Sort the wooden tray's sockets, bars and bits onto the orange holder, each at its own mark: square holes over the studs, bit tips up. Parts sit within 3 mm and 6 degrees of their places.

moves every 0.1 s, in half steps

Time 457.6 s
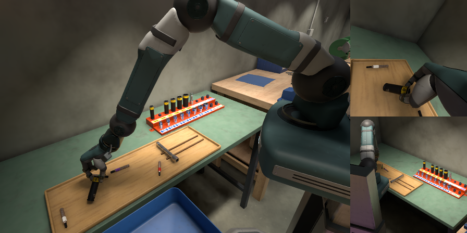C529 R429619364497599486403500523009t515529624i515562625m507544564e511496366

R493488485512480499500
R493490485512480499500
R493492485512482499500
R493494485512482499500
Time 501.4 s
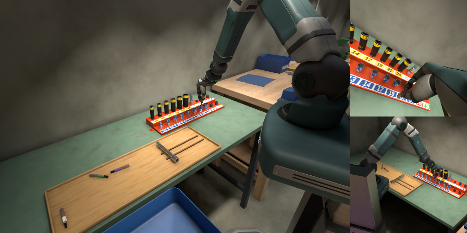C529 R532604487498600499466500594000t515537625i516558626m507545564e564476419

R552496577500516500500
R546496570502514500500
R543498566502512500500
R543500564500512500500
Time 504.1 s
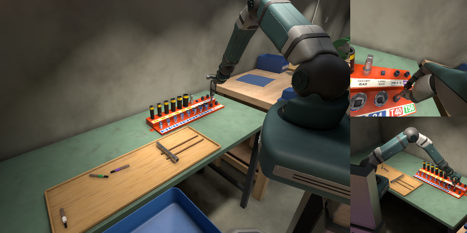C529 R553613521486599501500499600000t516538625i517558626m507545563e574493436

R500508500
R498506498500490492500
R498506498501480485500
R496508499500474482500
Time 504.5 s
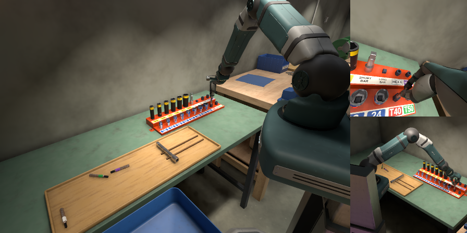C529 R553613521492600500493499600000t516538624i517558626m507545563e573494436

R498508498500476482500
R497508497499484488500
hold
hold
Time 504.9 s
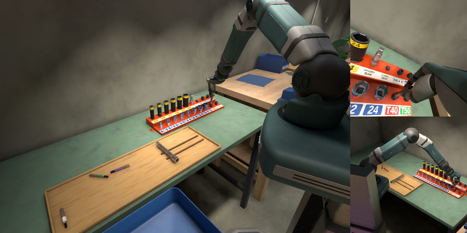C529 R553614520500600500481500598000t517538624i516558626m507545563e573495436

hold
hold
R502500498
R502494498
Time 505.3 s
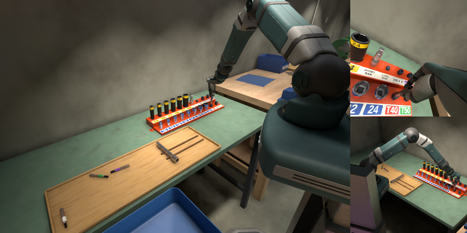C529 R553613520500600500481500598000t517538624i517558626m507545563e573494436

R500492500t500507498
R500490500
hold
hold
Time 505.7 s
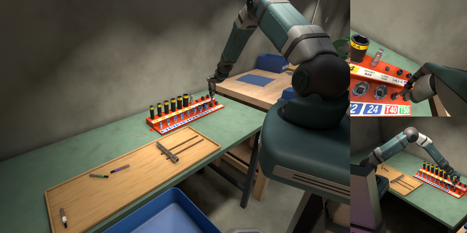C529 R553612520500600500481500598000t516538625i517558626m507545563e573493435

hold
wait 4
R500502500505504505500t500509498i501490497
R502506500508510508500
R502508500
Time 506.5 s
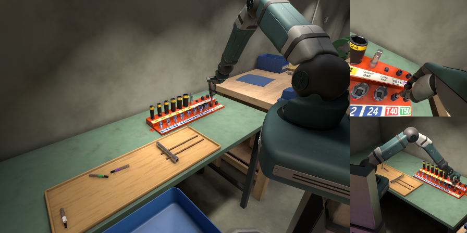C529 R553613520497600503485497599000t516537625i516558626m507545563e573493436

R502508500t501509497
R500508500496500499500
R500508500492500500500
hold
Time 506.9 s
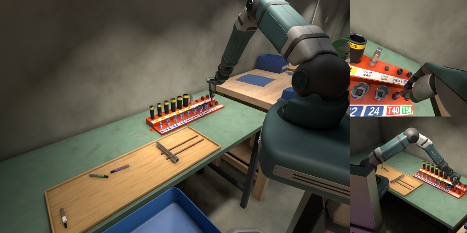C529 R553614520497600500486499599000t516538625i516558626m507545563e573495436

R500500500498500500500
hold
hold
hold
R500506500t501510497i501489496m500500499
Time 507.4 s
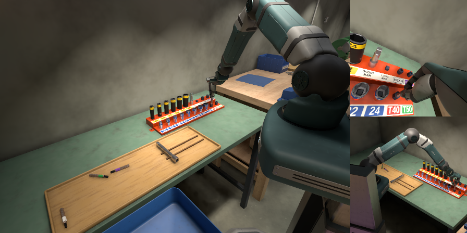C529 R553615520497600500486500599000t516538625i516558626m507545563e573495436

R500514500
R500516500
R500516500
R500514500
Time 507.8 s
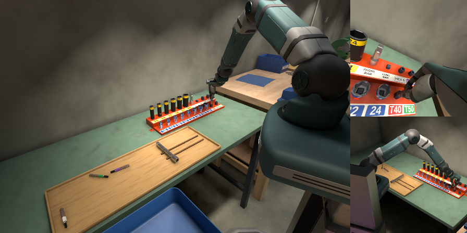C529 R553618520497600500486500599000t515537625i516557626m507545562e573497437

R500510500
hold
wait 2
Rt501505498i501495498
Rt501500500i500500501
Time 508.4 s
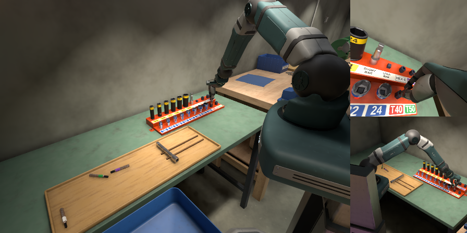C529 R553618520497600500486500599000t516537625i516558626m507545562e573498438

Rt500498500i500502500
Rt500496500i500504499
R500502500t499491500i499508499m500500502
Rm500499507
